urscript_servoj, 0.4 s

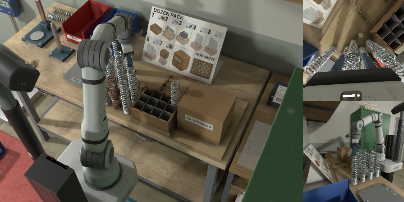R joints -18 18 98 -1 64 63, 546 140 208, 1 0 -100, -70 -71 0, 58. Torso joints 514. Base. Camera -397 -576 1300, 54 34 -77, 49 -87 -5
servoj([-0.3195, 0.3162, 1.7054, -0.0170, 1.1190, 1.1063])
rq_move(122)
set_torso([0.514])
set_base([0.000, 0.000, 0.0000])

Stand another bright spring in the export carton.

servoj([-0.3197, 0.3248, 1.7212, -0.0161, 1.0944, 1.1064])
rq_move(180)
